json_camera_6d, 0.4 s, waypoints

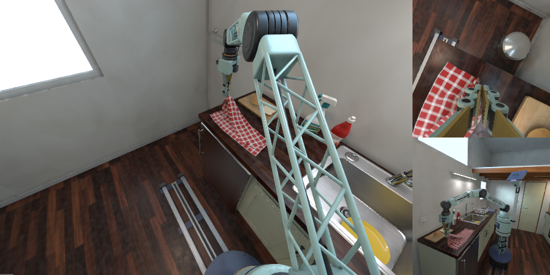R 138 -314 1073, 0 67 75, 63 -58 52, 2. Base. Head 19 48. Camera 907, 0 -66 -75
{"arm": {"position": [0.138, -0.314, 1.073], "rotation": [-0.781, -0.467, 0.415, 0.625, -0.582, 0.520], "gripper": 0.002}, "base": [0.000, 0.000, 0.000], "head": [0.329, 0.844]}

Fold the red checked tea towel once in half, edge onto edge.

{"arm": {"position": [0.162, -0.330, 1.062], "rotation": [-0.751, -0.493, 0.440, 0.661, -0.562, 0.498], "gripper": 0.000}, "base": [0.000, 0.000, 0.000], "head": [0.330, 0.844]}
